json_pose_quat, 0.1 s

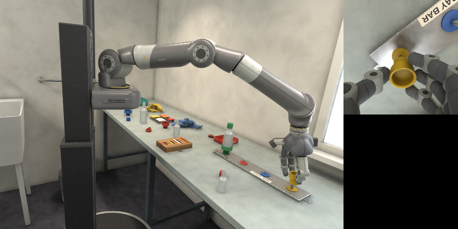R 729 -420 82, 19 -1 -98, 41 91 7, 37, tips 0 -28 176, 30 20 177, 0 32 179, -30 20 177. Base. Camera 22 -997 482, 29 92 -25, 96 -28 7
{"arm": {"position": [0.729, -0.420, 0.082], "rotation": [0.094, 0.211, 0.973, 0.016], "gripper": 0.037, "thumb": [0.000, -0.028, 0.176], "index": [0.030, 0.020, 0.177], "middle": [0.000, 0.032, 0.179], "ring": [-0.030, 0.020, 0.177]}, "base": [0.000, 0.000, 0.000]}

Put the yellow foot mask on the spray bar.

{"arm": {"position": [0.729, -0.420, 0.077], "gripper": 0.022, "thumb": [0.000, -0.023, 0.174], "index": [0.030, 0.021, 0.177], "middle": [0.000, 0.021, 0.176], "ring": [-0.030, 0.021, 0.177]}}
